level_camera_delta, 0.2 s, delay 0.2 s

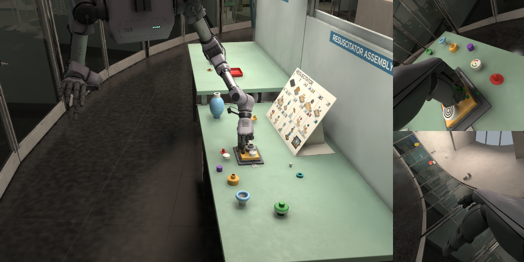R -396 444 1039, -1 65 -76, 40 -69 -60, 96, tips 15 -12 123, 26 105 124, 5 106 125, -16 106 122, -40 102 103. L 205 868 1540, 0 100 0, 11 0 99, 9, tips 16 -32 124, 21 -57 125, 5 -56 125, -12 -41 57, -27 -38 53. Base. Camera 916, -1 45 89, 100 2 0

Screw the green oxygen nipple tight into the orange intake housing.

R500500500 L500499500500521500491t501475490i499514494m500512494r500498499l500499499 B500500500
